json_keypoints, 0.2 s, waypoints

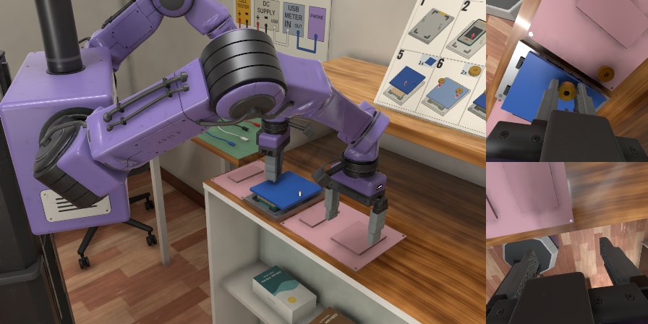R 548 -214 115, 0 0 -100, 42 -91 0, 94. L 499 127 59, -1 0 -100, 66 75 0, 26. Base. Camera 154 -894 654, 22 86 -46, 97 -26 -2
{"right": {"points": [548.3, -214.1, 235.4, 524.3, -161.9, 115.6, 572.1, -265.2, 115.1]}, "left": {"points": [499.9, 126.6, 178.8, 514.6, 144.2, 58.8, 484.0, 109.7, 58.9]}, "base": [0.0, 0.0, 0.000]}

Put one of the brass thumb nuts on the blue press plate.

{"right": {"points": [548.6, -214.5, 235.3, 524.5, -161.9, 115.8, 572.5, -265.1, 114.9]}, "left": {"points": [499.2, 126.5, 174.4, 505.9, 134.3, 54.4, 492.4, 119.6, 54.4]}, "base": [0.3, 0.0, 0.001]}
